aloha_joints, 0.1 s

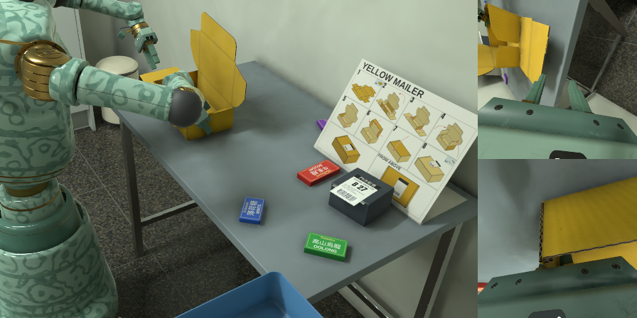R joints 90 36 -103 110 65 -74 107, 544 -114 28, 49 13 -86, -5 99 12, 9. L joints 88 64 -98 73 161 -74 13, 540 350 62, 11 -70 -70, -3 70 -71, 45. Torso joints 254. Base. Camera -31 -1387 864, 40 73 -56, 89 -46 3
[1.538, 1.124, -1.714, 1.277, 2.804, -1.287, 0.220, 0.41, 1.563, 0.636, -1.795, 1.917, 1.127, -1.287, 1.868, 0.08, 0.254, 0.000, 0.000, 0.000]

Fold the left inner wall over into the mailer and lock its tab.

[1.472, 1.108, -1.629, 1.311, 2.732, -1.252, 0.266, 0.41, 1.513, 0.722, -1.758, 1.925, 1.060, -1.098, 1.786, 0.00, 0.254, 0.000, 0.000, 0.000]
